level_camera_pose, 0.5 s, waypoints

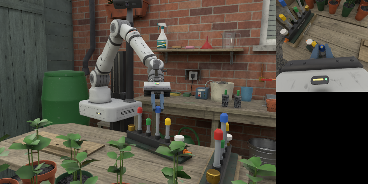R 81 195 873, -1 67 -74, -100 -1 0, 20. Camera 373, 0 15 99, 100 -1 0
R520549468499567426400499500020

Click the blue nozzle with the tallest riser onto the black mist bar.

R520549468499566425400499500033
